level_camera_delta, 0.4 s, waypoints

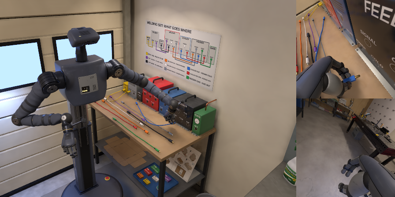R -413 953 1157, 19 98 -6, 14 -9 -99, 23, tips 15 28 124, 24 66 125, 6 66 125, -10 40 66, -21 39 59. L 233 1051 1705, 31 95 -7, 56 -24 -79, 9, tips 15 -36 124, 24 -59 125, 7 -61 125, -10 -43 56, -22 -42 51. Base. Camera 1938, 1 44 90, 100 -3 0

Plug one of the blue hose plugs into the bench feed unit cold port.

R500500500500500501501t500499500i500500500m500500500l500500499 L513516511499490499491t504481493i498509497m499511495r500500500l500500500 B500500500
